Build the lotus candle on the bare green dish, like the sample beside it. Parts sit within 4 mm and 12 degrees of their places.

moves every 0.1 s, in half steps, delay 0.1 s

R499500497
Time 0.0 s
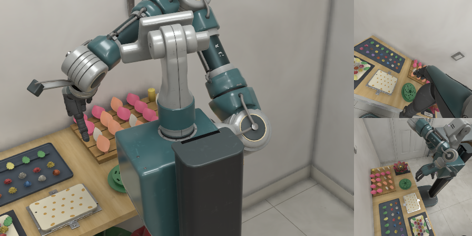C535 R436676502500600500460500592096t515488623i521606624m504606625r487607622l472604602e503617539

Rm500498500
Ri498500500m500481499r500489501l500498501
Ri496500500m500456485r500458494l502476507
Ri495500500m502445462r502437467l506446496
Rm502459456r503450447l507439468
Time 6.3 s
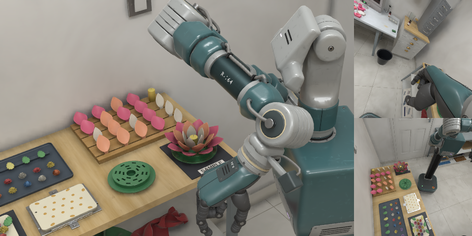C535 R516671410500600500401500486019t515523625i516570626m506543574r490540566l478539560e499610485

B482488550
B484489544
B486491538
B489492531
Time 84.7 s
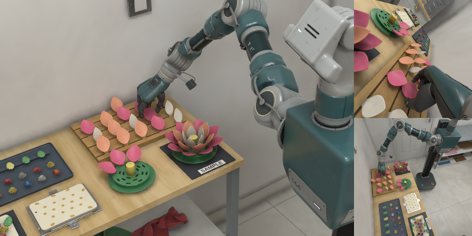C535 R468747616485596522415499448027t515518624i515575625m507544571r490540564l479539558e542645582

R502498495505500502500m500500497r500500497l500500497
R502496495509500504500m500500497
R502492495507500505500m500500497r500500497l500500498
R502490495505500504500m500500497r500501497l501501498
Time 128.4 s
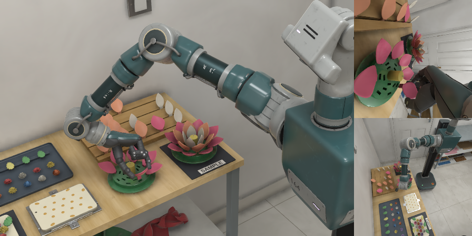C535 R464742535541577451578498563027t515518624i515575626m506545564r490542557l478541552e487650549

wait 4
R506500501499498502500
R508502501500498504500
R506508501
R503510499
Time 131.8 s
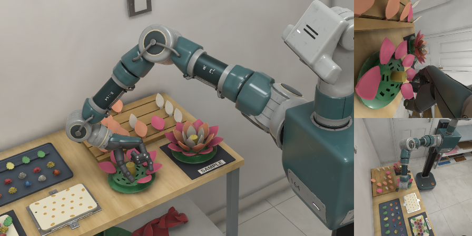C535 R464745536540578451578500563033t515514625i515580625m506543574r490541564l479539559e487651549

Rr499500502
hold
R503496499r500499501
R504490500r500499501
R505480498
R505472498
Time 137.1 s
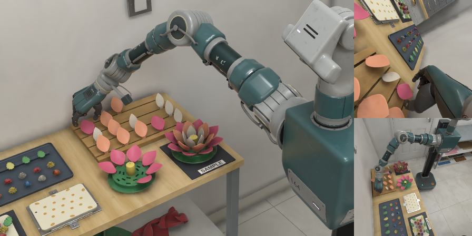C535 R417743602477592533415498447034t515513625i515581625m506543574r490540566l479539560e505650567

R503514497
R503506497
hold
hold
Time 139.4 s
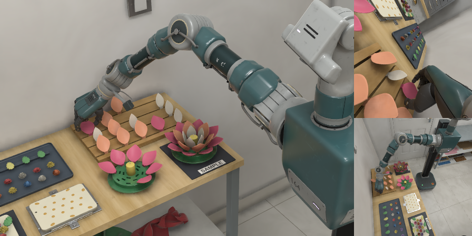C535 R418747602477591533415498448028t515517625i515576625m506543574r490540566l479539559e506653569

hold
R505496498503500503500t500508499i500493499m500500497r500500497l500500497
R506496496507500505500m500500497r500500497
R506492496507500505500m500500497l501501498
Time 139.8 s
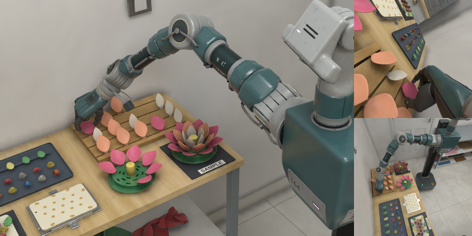C535 R418747602476591535415497447026t515519624i515575625m506543571r490540562l479539557e507653569

R506488496507500503500m500500497r500500497l501501498
R506490496
Rm500500497r500501498l500500498
hold
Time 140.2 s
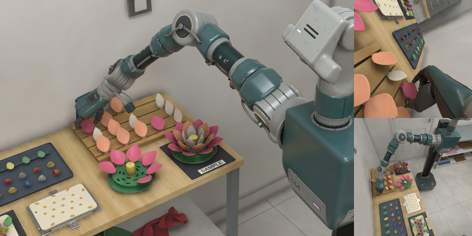C535 R418746601474589538415498447026t515519624i515575625m506543567r490540559l479540554e509651570

hold
Rm500501498r500501499l500501499
hold
hold
R503494497
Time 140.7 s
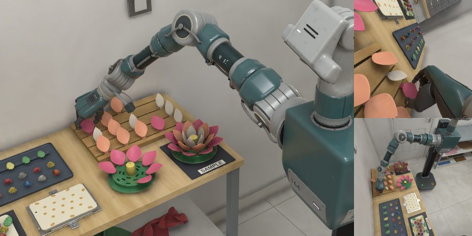C535 R418746601474589538415498447026t515519624i515575625m506544564r490542558l478541553e509651570

hold
R505490498
R504486500
R503480499
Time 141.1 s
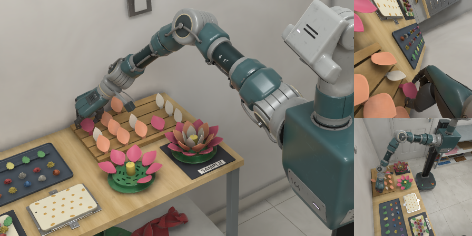C535 R418744602474589538415498447026t515519624i515575625m506544564r490542558l478541553e509650570

R503476497
R505470498
R505466498
R504460500
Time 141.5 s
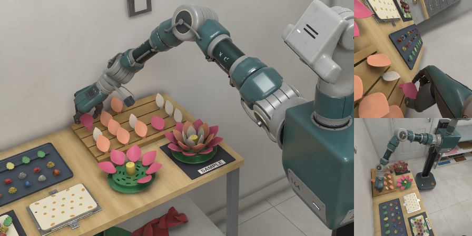C535 R418738602474589538415498447026t515519624i515575625m506544564r490542558l478541553e509645568

R504458500
R503456497
R504460495500498500500
R509468489501490503500
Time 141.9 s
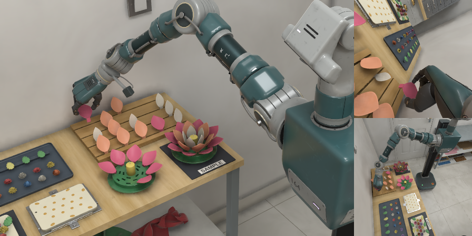C535 R418730601474589538415498447026t515519624i515575625m506544564r490542558l478541553e510639566

R514474482501482503500
R525484467502466501500
R534492452504448502500
R540496439503434503500e522508519
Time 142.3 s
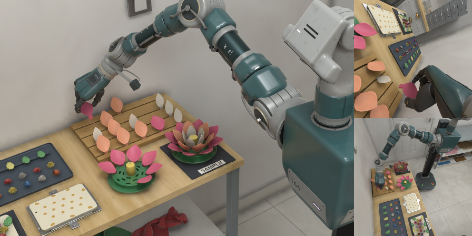C535 R421726596466588533427498431026t515519624i515575625m506544564r490542558l478541553e513637567

R546500431502426505500e515512515
R547500429502424505500e508516512
R547500429502422505500e500520511
R544498430500420504500e492522508
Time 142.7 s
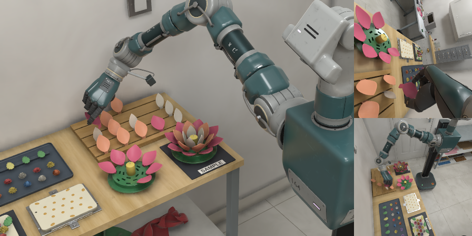C535 R431726579449586509481499402026t515519624i515575625m506544564r490542558l478541553e518637570

R544498430499422506500e488526508
R542500429498422505500e483528504
R542500429498420504500
R541500431498420504500
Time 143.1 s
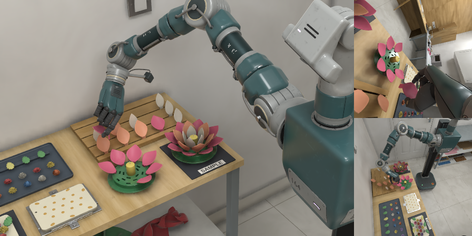C535 R439726562449583478539499408026t515519624i515575625m506544564r490542558l478541553e516641571

R540500428496422505500t499507499i502493500r500501499
R540498428496422505500e465524489
R540500430497422503500e459518480
R535502430495424502500e455516474
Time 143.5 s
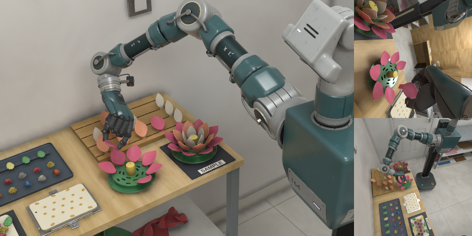C535 R448726546468581452583500445026t514519624i516575626m506544564r490543557l478541552e509644568

R533504434495430502500e455508469
R528514447495442502500
R522520460497456501500
R515520476498474499500t502507499i500493499
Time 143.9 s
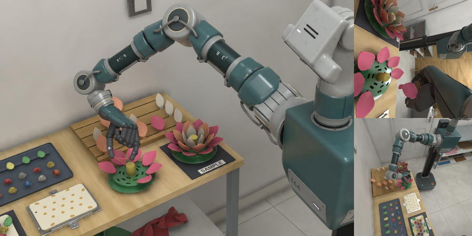C535 R454730534492580440599500486026t514519624i516575626m506544564r490543557l478541552e501646562

R508512486498488499500
hold
hold
hold
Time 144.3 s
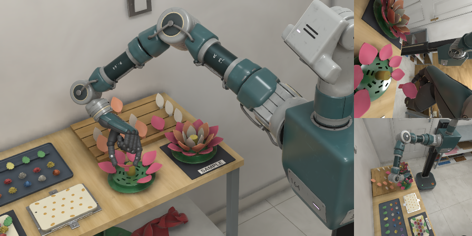C535 R455731532495579439600499492026t515519624i515575626m506544564r490543557l478541552e499646561

hold
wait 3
R503500499501500503500
hold
R503498499500500500500
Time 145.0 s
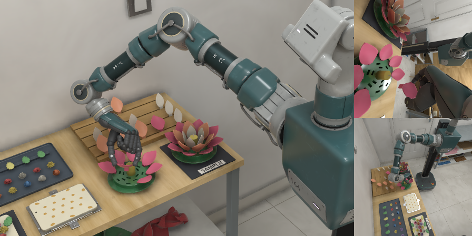C535 R455731532495579439600500491026t515519624i515575626m506544564r490543557l478541552e499646561

hold
hold
R503500499
R503504499501500498500
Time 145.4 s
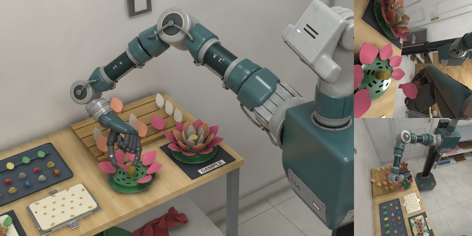C535 R454732533495579439600500491026t515519624i515575626m506544564r490543557l478541552e499646561

R500512500502498496500
R500520500501498494500
R501528498
R501534498499500497500
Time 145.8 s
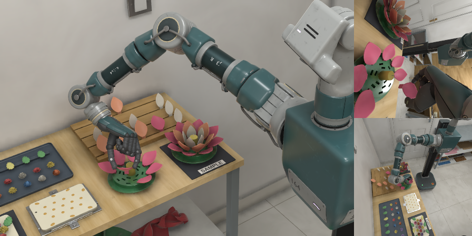C535 R454736533499580440600496492026t515519624i515575626m506544564r490543557l478541552e495650558

R503532499501500498500
R504526500
R503514499
R503506499
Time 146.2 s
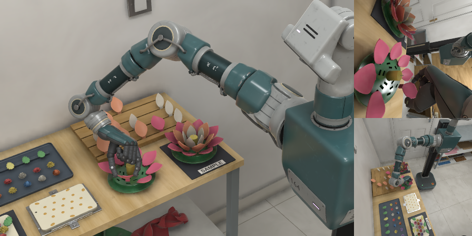C535 R454742533500580440600495492026t515519624i515575626m506544564r490543557l478541552e493653557

hold
hold
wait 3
R505498498499500502500
R508502497
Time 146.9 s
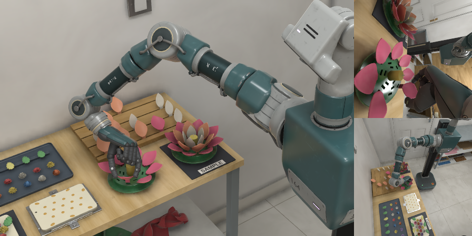C535 R454742533499580440600495492026t515519624i515575626m506544564r490543557l478541552e493653557

R505506498501500503500
R503510499
hold
Rt502507499i500493499
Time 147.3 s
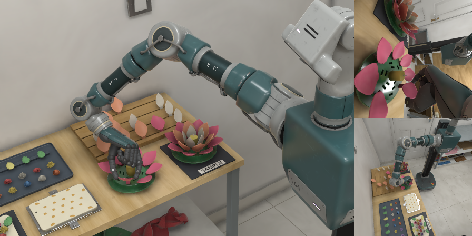C535 R454744533498580440600496492026t515519624i515575626m506544564r490543557l478541552e493654557

hold
R504498500
hold
hold
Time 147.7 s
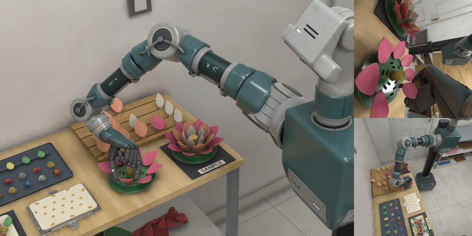C535 R454744533498580440600496492026t516519624i515575626m506544564r490543557l478541552e493654557

hold
hold
R503500497
R503502499
R503502499t500507499
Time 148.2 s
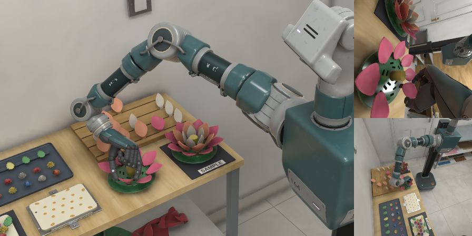C535 R454745533498580440600496492026t516519624i515575626m506544564r490543557l478541552e493654557

Rt500503500i501496500
R505500498t499500500i501500500
Rt500499500i500501500
Rt500499500i499502500
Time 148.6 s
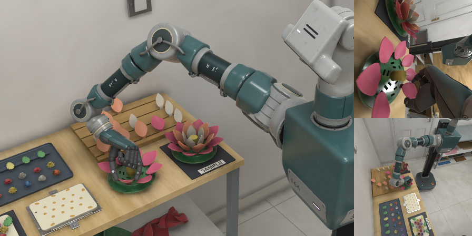C535 R454745532498580440600496492028t516518625i516576626m506544564r490543557l478541552e493654557

R503498499t500498500i499502500
Rt501497500i500503500
Rt500497500m500499504r500499502l500499502
Rm500500506l501498503
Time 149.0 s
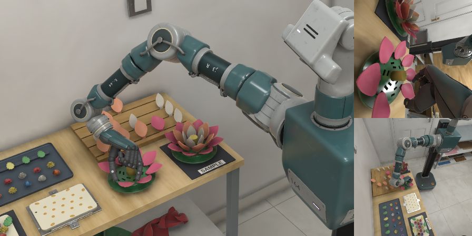C535 R454745533498580440600496492032t516515625i515579626m506544565r490542558l478541553e493654557

Rt499499500m500500506r500498506l501498503
Rm500500506l501498503
Rr500499504l500500502
Rm500500503l500500502
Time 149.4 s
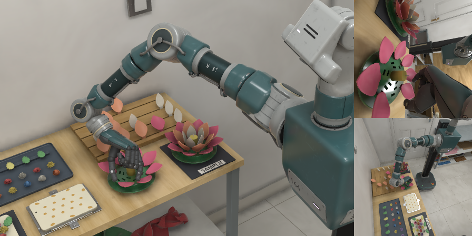C535 R454745533498580440600496492033t515514625i515580626m506544573r490540563l479538557e493654557

Rr500500502
Rm500500501l500500502
Rr500500502
R503496499
R503490499
R504478500
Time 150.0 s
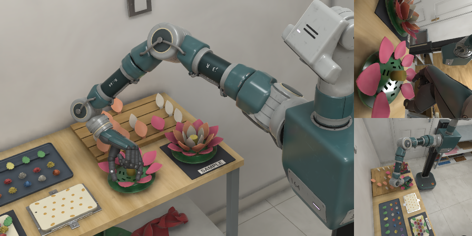C535 R454744533498580440600496492033t515514625i515580626m506544574r490540566l479539559e493654557

R504460500
R504448500
R505446498
R503456499t500501500i500499500
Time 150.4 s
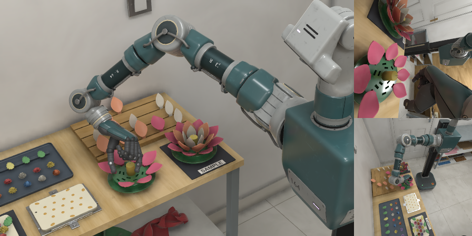C535 R454735533498580440600497492033t515514625i515580626m506544574r490540566l479539559e497649559

R503472499
R503486499
hold
hold
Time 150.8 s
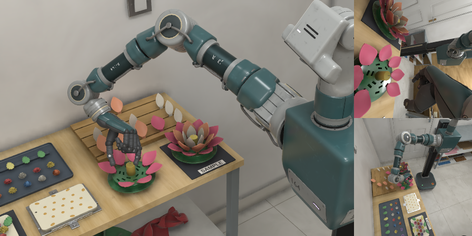C535 R454731533498580440600496492032t515514625i515579626m506544574r490540566l479539559e498647560

hold
R503498499500502500500
R498500504502506501500
R493500512507516503500e502496501
R483498523511528505500e507492503
R474498534514540508500e513492510
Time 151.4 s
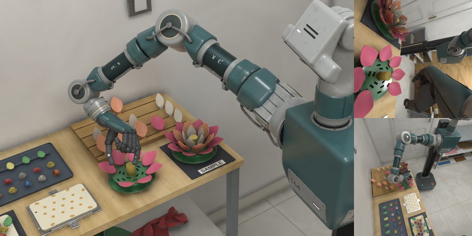C535 R453731534494581442599497486032t515514625i515579626m506544574r490540566l479539559e498647560

R466498548516552509500e521492516
R462496562516562507500e524494519
R458494575516574507500e529494524
R458492591515582506500e534494526
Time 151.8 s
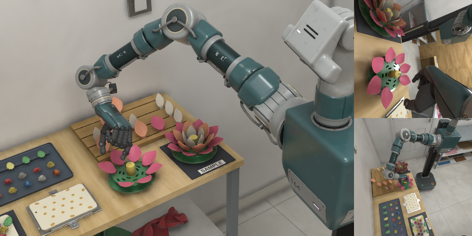C535 R444731545471586458587506451032t515514625i515579626m506544574r490540566l479539559e503644563

R460492605513588506500
R466492616509594504500
R476490625505598504500e543502527
R487492630500598504500e544508530
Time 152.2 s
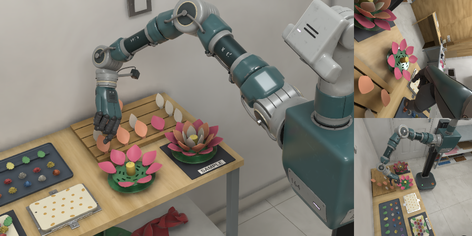C535 R434729573450587497530514406032t515514625i515579626m506544574r490540566l479539559e513641570

R497496630496596505500e540512529
R507498628491592505500e540514524
R517500619489586504500e534516522
R524504609489578504500e529518519
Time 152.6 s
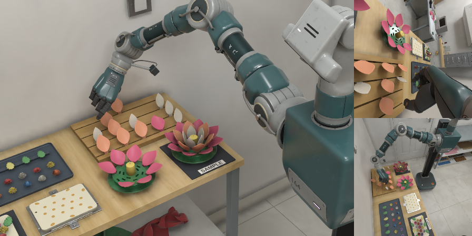C535 R434729603457586527461509408032t515514625i515579626m506544574r490540566l479539559e522643575

R526506595490570507500e523516517
R527506577490558507500e520518515
R524506559491546505500e514518513
R519504541495532502500e506514507
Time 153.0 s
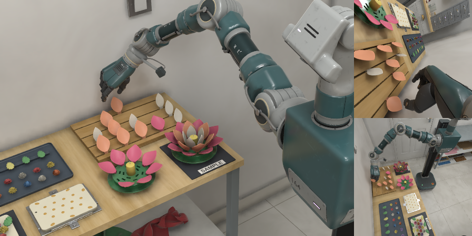C535 R439730623469587537422499437032t515514625i515579626m506544574r490540566l479539559e527645578

R512502523497518501500e503512503
R507500510499508502500
hold
hold
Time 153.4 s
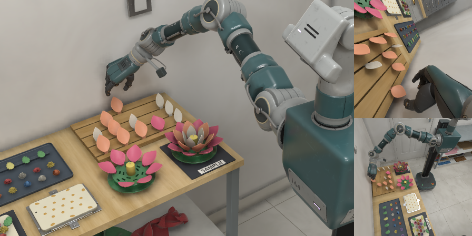C535 R442731628473588539415497447032t515514625i515579626m506544574r490540566l479539559e528646578

hold
R502498496
hold
R502498496
hold
R502498496
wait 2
R501502498
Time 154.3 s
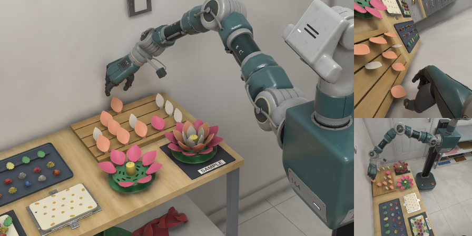C535 R441731628473588539415497447032t515514625i515579626m506544574r490540566l479539559e528646578

R500506500502500501500
R496518505504500500500
R494530508504502500500
R493540506
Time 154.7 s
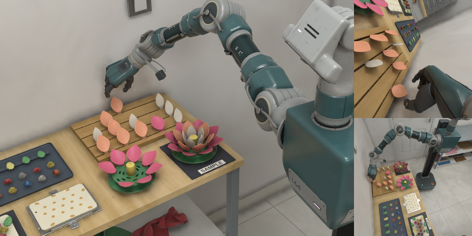C535 R440735629473587541415498448032t515514625i515579626m506544574r490540566l479539559e527649579

R494546504502500501500
R497542503504500502500
R500534500
R503520497
